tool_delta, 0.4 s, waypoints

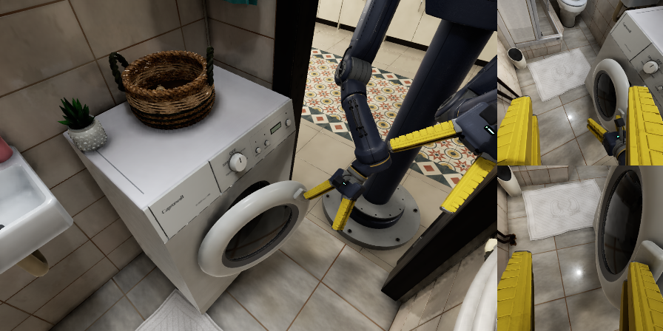R 216 748 475, -57 74 -34, -51 0 86, 110. L 298 388 320, -72 67 -18, -45 -26 85, 110. Camera 1377, -1 74 68, 100 2 0

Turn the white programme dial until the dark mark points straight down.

R513567510484503517501 L500500500500500500500
